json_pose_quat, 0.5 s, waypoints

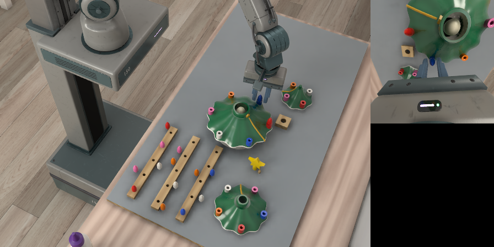R 591 5 94, 0 0 -100, -98 -18 0, 23. Base. Camera 786 -860 1155, -27 52 -81, 89 46 0
{"arm": {"position": [0.591, 0.005, 0.094], "rotation": [0.000, -0.769, 0.639, -0.002], "gripper": 0.023}, "base": [0.000, 0.000, 0.000]}

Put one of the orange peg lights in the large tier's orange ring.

{"arm": {"position": [0.590, 0.000, 0.118], "rotation": [-0.003, -0.769, 0.640, -0.001]}}
